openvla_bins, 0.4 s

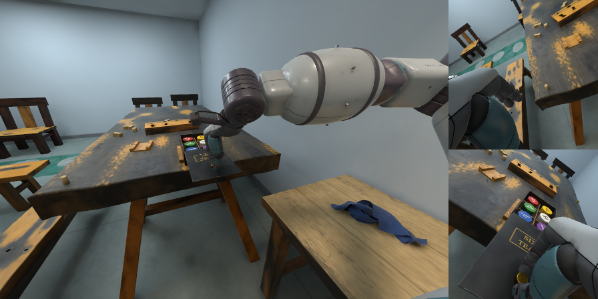R -31 45 493, -3 89 45, -36 -43 83, 5, tips 22 40 153, 24 75 155, 9 55 79. L -480 -34 172, 0 91 41, 56 34 -76, 119, tips 21 14 152, 30 -130 154, 6 -130 154. Base. Head -34 24. Camera 1325, 0 -91 -41

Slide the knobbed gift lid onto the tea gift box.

127 130 135 128 128 128 0 128 128 128 128 128 128 128 128 128 128 128 128 128 128 128 255 128 128 128 128 128 128 128 128 128 128 128 128 128 128
